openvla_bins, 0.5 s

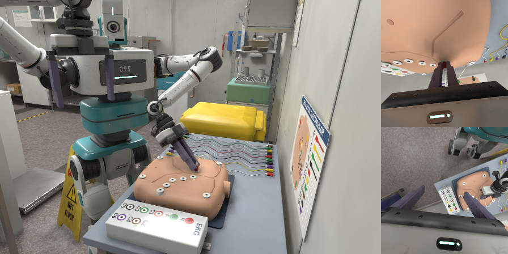R -287 -78 676, -3 94 34, 74 -21 65, 128. L 14 143 907, 58 81 -10, 52 -27 81, 14. Base. Camera 538, 3 -94 -34

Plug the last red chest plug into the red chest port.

128 128 128 128 128 128 255 117 106 128 128 128 128 49 128 128 128
